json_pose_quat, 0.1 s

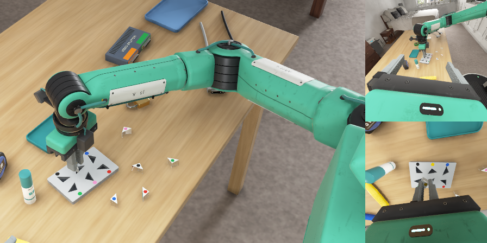R 646 -182 848, 0 -1 -100, -17 -98 1, 13. L 618 146 1090, 0 -96 -29, -95 9 -28, 110. Camera 230 468 1791, 19 -66 -72, -93 -35 8
{"right": {"position": [0.646, -0.182, 0.848], "rotation": [0.005, 0.996, -0.087, 0.002], "gripper": 0.013}, "left": {"position": [0.618, 0.146, 1.090], "rotation": [0.354, 0.475, -0.648, 0.479], "gripper": 0.110}}

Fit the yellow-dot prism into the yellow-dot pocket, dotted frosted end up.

{"right": {"position": [0.648, -0.188, 0.848], "rotation": [0.004, 0.998, 0.069, -0.002], "gripper": 0.009}, "left": {"position": [0.618, 0.147, 1.090]}}
